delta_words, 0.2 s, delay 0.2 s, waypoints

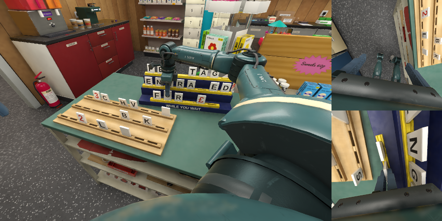R 10 380 571, -1 100 -1, 17 1 99, 6. L -363 164 149, 0 100 0, 73 0 68, 110. Base. Head -43 41. Camera 471, 0 66 75, 100 0 0

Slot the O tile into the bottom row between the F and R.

R left 1 down 12 tipaway 1 cw 1 close 6 L right 0 B500500500
